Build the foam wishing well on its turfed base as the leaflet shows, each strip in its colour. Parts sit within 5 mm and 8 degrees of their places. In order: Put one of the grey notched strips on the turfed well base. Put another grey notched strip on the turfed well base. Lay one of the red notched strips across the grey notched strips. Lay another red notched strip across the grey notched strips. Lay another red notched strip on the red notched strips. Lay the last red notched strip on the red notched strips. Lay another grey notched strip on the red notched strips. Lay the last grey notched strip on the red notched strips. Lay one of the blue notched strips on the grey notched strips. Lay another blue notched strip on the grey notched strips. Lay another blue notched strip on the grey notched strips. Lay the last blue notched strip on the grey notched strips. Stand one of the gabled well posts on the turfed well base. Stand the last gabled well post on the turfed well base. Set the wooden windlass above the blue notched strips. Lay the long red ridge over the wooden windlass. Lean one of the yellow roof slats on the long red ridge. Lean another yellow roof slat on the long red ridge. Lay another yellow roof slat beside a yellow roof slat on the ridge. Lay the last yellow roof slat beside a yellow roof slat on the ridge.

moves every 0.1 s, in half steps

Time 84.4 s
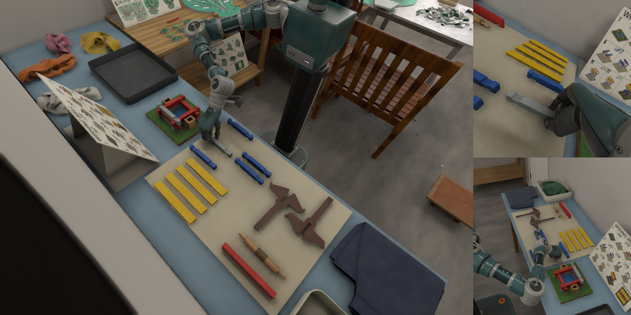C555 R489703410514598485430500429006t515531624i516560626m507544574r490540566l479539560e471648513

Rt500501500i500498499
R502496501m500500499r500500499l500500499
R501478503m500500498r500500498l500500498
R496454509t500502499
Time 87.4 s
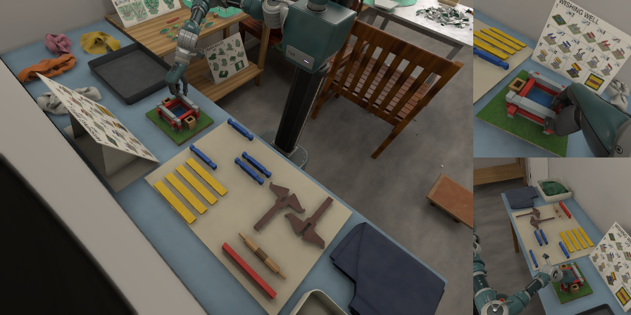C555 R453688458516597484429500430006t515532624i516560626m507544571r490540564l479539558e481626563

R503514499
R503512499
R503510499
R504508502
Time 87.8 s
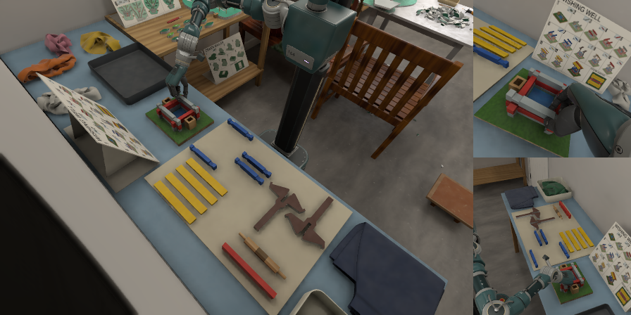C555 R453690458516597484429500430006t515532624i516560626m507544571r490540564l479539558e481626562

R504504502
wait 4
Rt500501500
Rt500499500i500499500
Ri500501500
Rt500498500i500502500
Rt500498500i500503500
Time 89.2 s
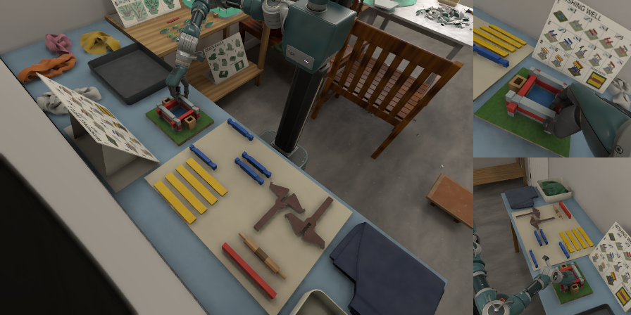C555 R453691458516597484429500430013t515527624i515566626m507544573r490540565l478539559e481626562

hold
R506486496m499500501
R513460491
R534448469
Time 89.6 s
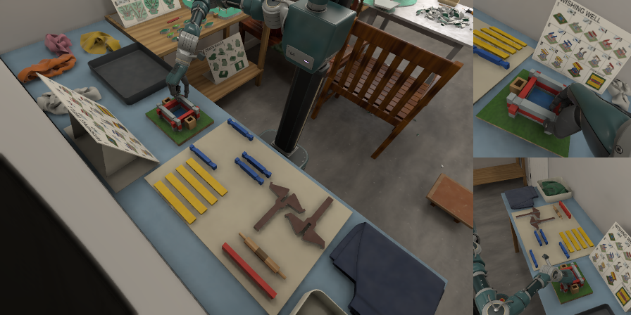C555 R454687457516597484428500430013t515527624i515566626m506544574r490540566l478539559e481626562

R567456441l501500501e477504465
R591474417e463514437
R600486407502498501500
R603496406
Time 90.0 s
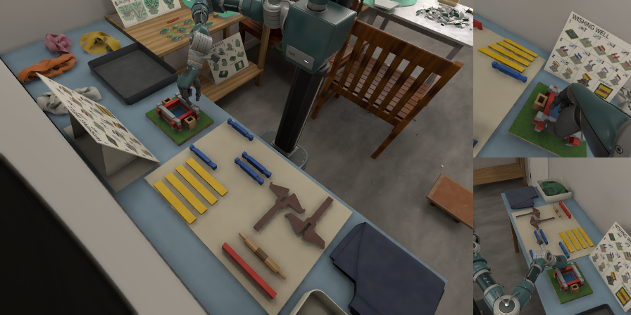C555 R470681442516598485429500430013t515527624i515566626m506544574r490540566l479539560e474629550

R603500406
R603502406e471534376
R603506406e481534370
R601510406e493532362
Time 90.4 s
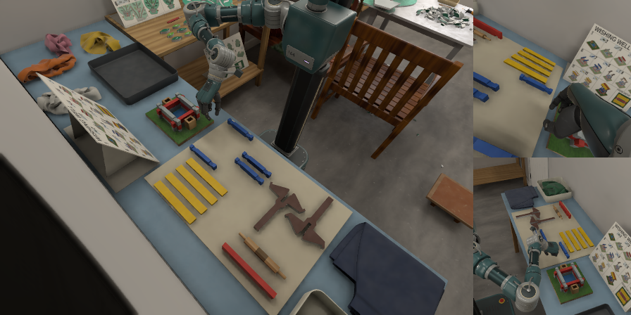C555 R491682422516598485429500430013t515527624i515566626m506544574r490540566l479539560e468637523

R601514406e506532359
R602516408499498502500
R601522410
R598528411e545532375
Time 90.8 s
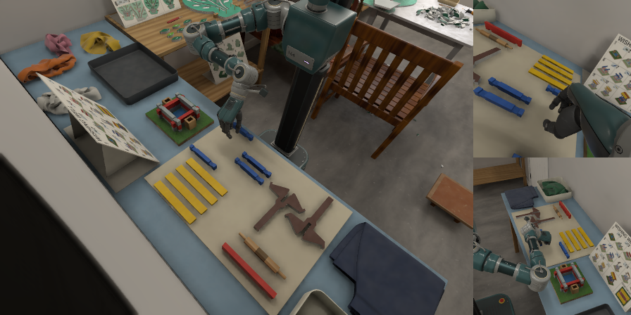C555 R512685402515598485430500429013t515527624i515566626m506544574r490540566l479539560e472644493

R592536415500500500500e553530386
R572542434e547528418
R544548463
R517536486
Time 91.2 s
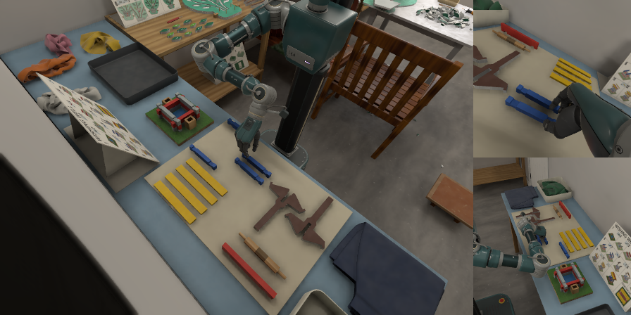C555 R527694388515598485430500429013t515527624i515566626m506544574r490540566l479539560e482650475

R508518497
R503502499
hold
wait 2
R503506499
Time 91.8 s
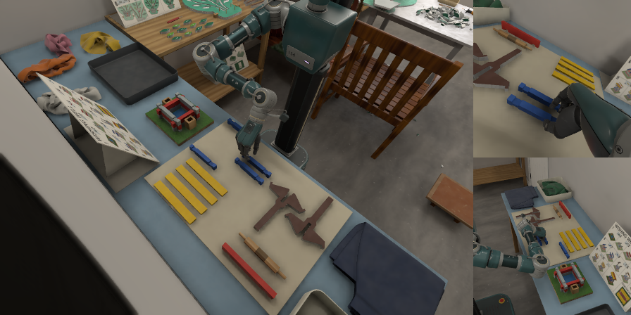C555 R528697388515598485430500429013t515527624i515566626m506544574r490540566l479539560e483651475

R502514496502498501500
R502520496
R503524499
R502522501
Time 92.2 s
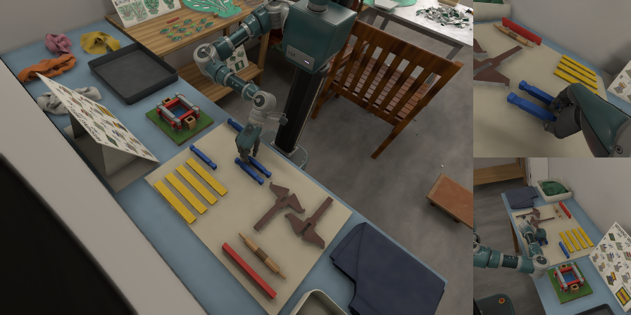C555 R528700387515598486430500428013t515527624i515566626m506544574r490540566l479539560e483653475

R502514501
R502506501
hold
hold
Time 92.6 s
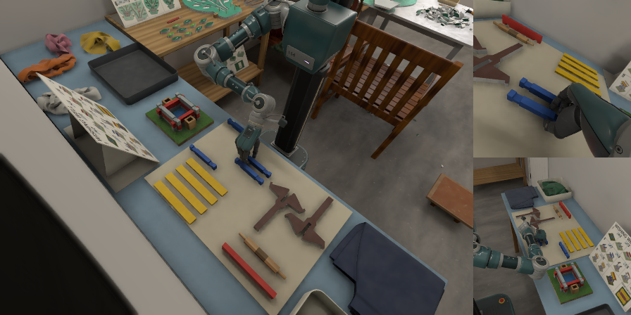C555 R528702387515598486430500428013t515527624i515566626m506544574r490540566l479539560e484654475

hold
Rt500505500i501493500
hold
Rt500505500i501493499
Rt500504500i500493500
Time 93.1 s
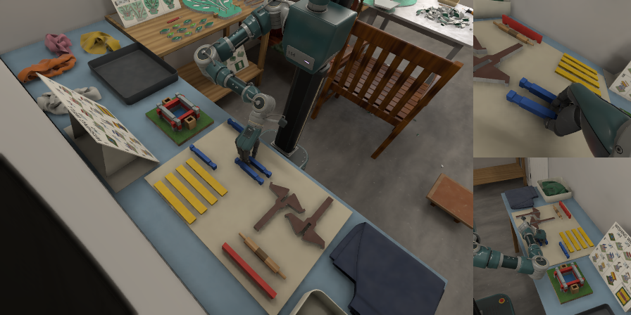C555 R528702387515598486430500428006t515531625i516560626m506544574r490540566l479539560e484654475

Rt500502499i500496499r500500499l500500499
Rm500499499r500500498
R502488501500498500500m500499498l500500498
R499464502499492502500i500498499r500501498e485476504
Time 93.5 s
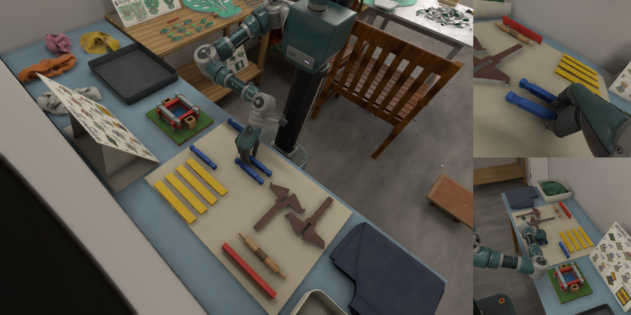C555 R528701387515598486431500428006t515531624i516559626m506543573r490540565l479539558e483654476

R482442511499478502500e466456526
R455432526500462500500e447442562
R429434540501450498500e440438596
R413440550500444500500e445440614
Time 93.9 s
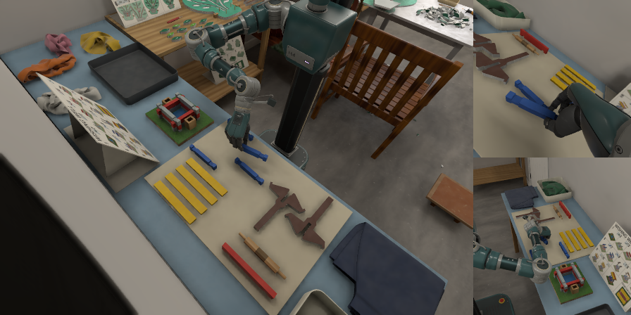C555 R516688394518598491455501411006t515531624i516559626m506543572r490541564l479539558e474643487

R405450553498442499500e458444615
R402458554499442497500e471450606
R401464553499444497500
R401468553498444499500
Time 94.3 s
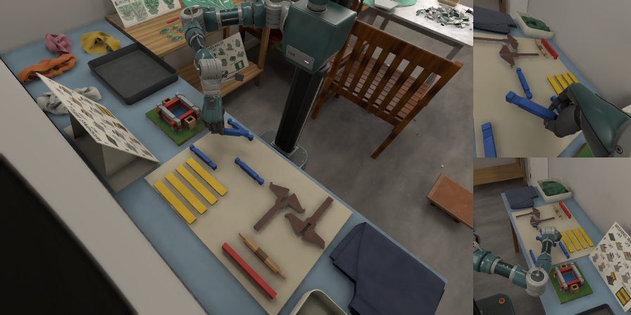C555 R496679406522598499494501400006t515531624i516559626m506543572r490541564l479539558e467632508

R400474555500444500500
R399480557500444500500
R401484558500442500500
R401490558500440500500
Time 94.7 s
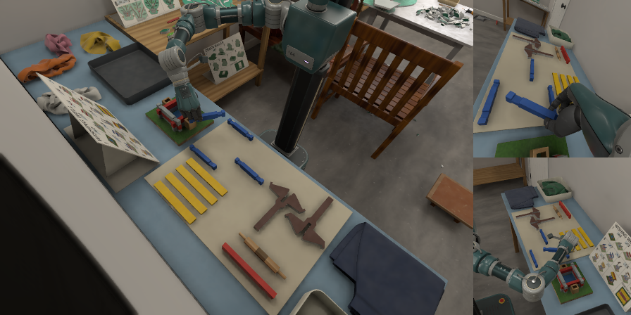C555 R474675418520598508535500406006t515531624i516559626m506543572r490541564l479539558e467632516

R401498556500442500500
R405510553500444500500e500496458
R424522544502452501500e502498453
R456532528502466501500
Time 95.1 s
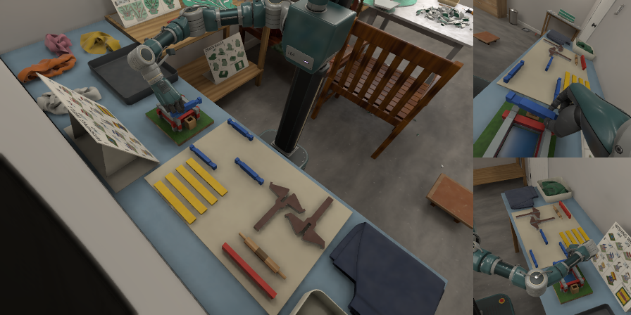C555 R455678428517597514566499425006t515531624i516559626m506543572r490541564l479539558e467632509

R483534512502482501500
R498522504501492503500
hold
hold
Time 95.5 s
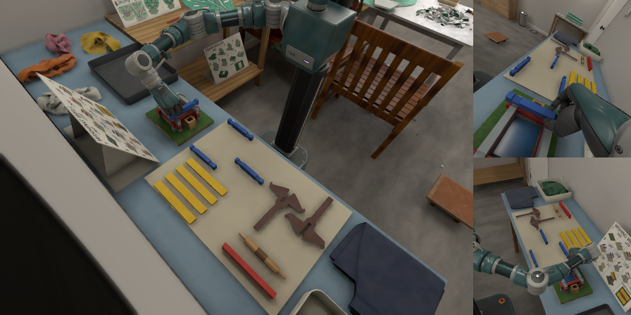C555 R454682429516598515570499429006t515531624i516559626m506543572r490541564l479539558e468634507

R502498501502500501500
hold
hold
hold
R504500500504500502500
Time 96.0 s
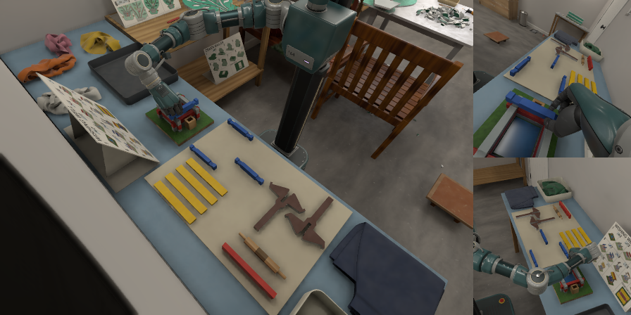C555 R454682429516597516570500429006t515531624i516559626m506543572r490541564l479539558e468634506

R507504499507500503500
R507508499
R504508500
R502510501
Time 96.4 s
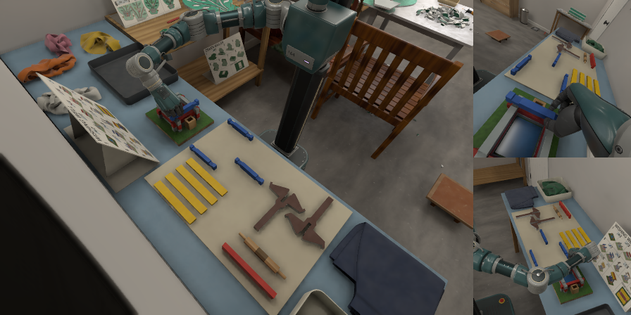C555 R454683429515597519570503429006t515531624i516559626m506543572r490541564l479539558e468634505

R502512501
R502514501
R504512502
R504510500
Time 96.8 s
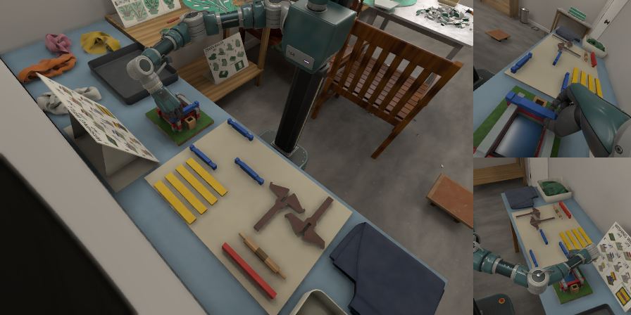C555 R454686429515597519570503429006t515531624i516559626m506543572r490541564l479539558e468635505

R503508499
R503504499
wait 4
Rt500501500i500499500
Rt500499500i500499500
Ri500501500
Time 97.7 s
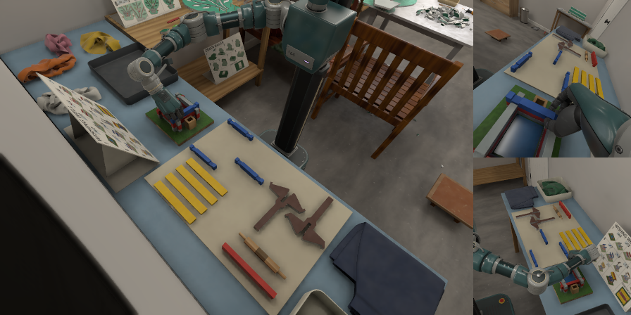C555 R454687429515597519570503429007t515530624i516559626m506543572r490541564l479539558e468636505

Rt500498500i500502500
Rt500498500i500503500
Rt500497500i499504500
Ri499506500m500500501r500500501l500500501
Rt501500500r500500502
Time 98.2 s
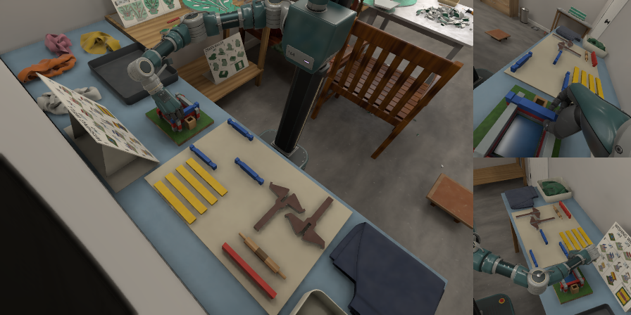C555 R454687429515597519570503429012t514526624i515563626m506543573r490541564l479539558e468636505

Rm500500501l500500501
Rm500500501l500500501
R505484498502504501500
R511460496502510501500
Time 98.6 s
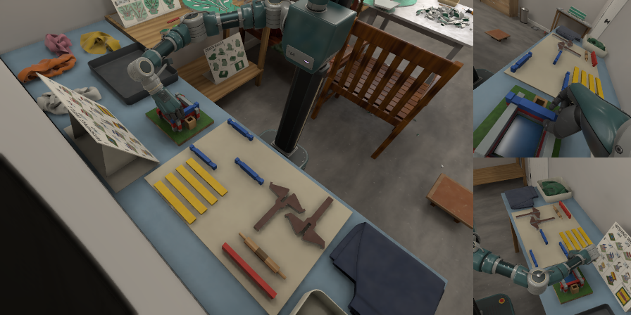C555 R454686429515597519569504428012t515527624i515566626m506543574r490541565l478539559e468635505

R531448481499522502500
R558454461497540501500e494482532
R581468443497552501500
R592482435498556499500
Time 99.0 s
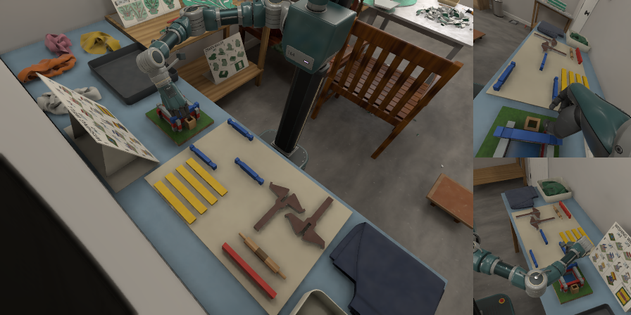C555 R464677421518597514549504413012t515527624i515566626m506543574r490541566l478539559e467632511

R595494432500558500500
R595500432499558502500
R597504433497558501500
R597508433497558501500e501484461
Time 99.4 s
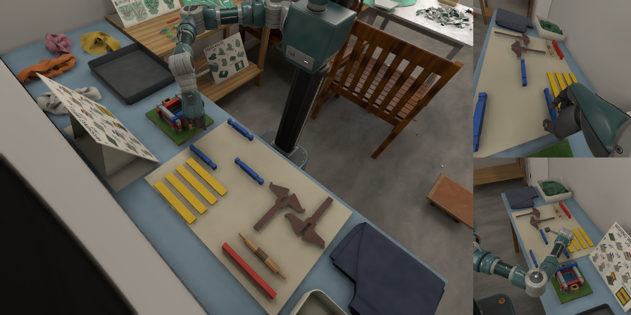C555 R484677407521598506509504400012t515527624i515566626m506543574r490541566l478539559e467631510

R597514433497558501500
R595518432497558501500
R595524434497558501500
R592530435497560501500
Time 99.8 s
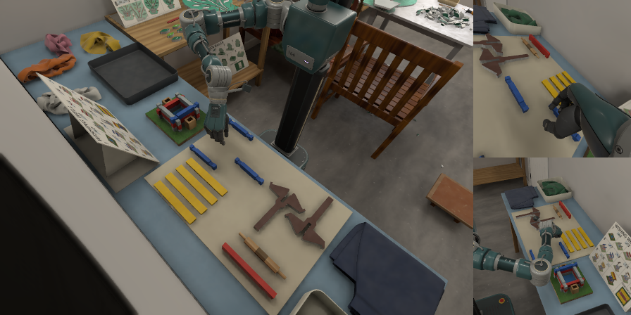C555 R503681392520598496468502405012t515527624i515566626m506543574r490541566l478539559e469631494

R588540439497560501500
R578554446497556501500
R558558461497546501500e550548420
R532556479500532500500e535536452
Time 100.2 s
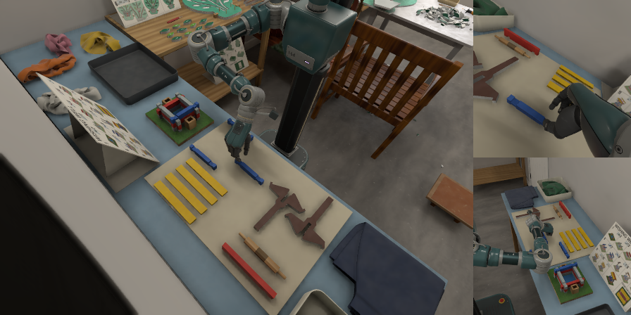C555 R519691380516598486434500425012t515527624i515566626m506543574r490541566l478539559e479640474

R511540494500518500500
hold
R502504501
hold
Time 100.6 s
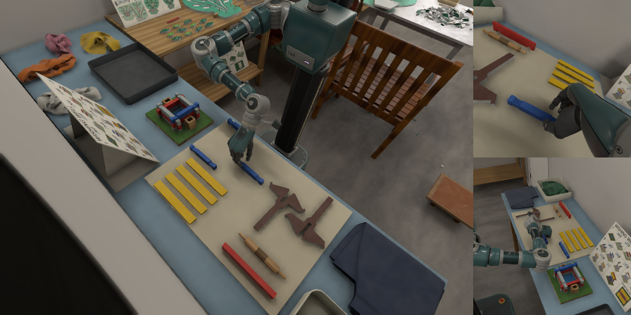C555 R520696380515598485428500430012t515527624i515566626m506543574r490541566l478539559e481643471

hold
hold
R500506500
R500514500501500503500
R502522501
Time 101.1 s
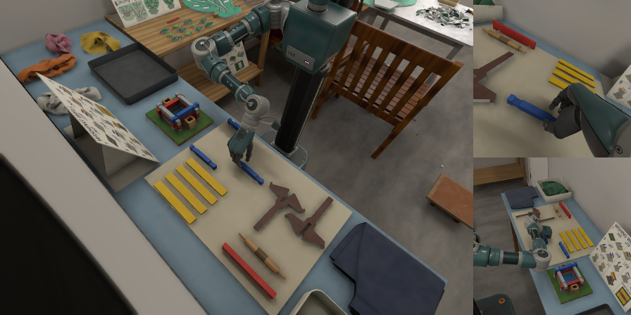C555 R520698380514598485429500430012t515527624i515566626m506543574r490541566l478539559e482644471

R502524501
R502520501
R502514501
R503508499
